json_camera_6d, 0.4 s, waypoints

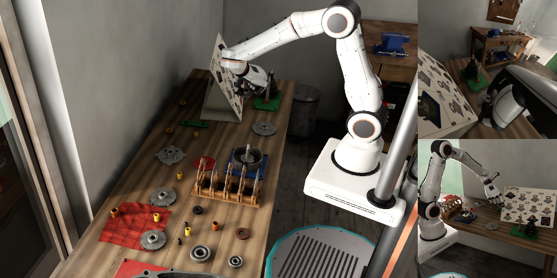R 163 -208 1717, -15 55 82, 91 -24 33, 14, tips 25 42 155, 25 90 157, 9 64 88, -14 61 79, -31 60 72. Base. Camera 1008, 1 -81 -59
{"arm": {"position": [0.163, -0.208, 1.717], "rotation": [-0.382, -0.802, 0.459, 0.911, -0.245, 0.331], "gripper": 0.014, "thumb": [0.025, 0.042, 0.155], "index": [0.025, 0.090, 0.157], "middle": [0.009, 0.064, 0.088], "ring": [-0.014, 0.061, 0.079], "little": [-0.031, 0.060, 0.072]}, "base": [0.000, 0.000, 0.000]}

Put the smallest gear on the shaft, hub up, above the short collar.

{"arm": {"position": [0.257, -0.323, 1.782], "rotation": [-0.380, -0.806, 0.454, 0.913, -0.248, 0.323], "gripper": 0.000, "thumb": [0.027, 0.062, 0.146], "index": [0.028, 0.071, 0.148], "middle": [0.009, 0.065, 0.088], "ring": [-0.014, 0.062, 0.079], "little": [-0.031, 0.059, 0.072]}, "base": [0.000, 0.000, 0.000]}
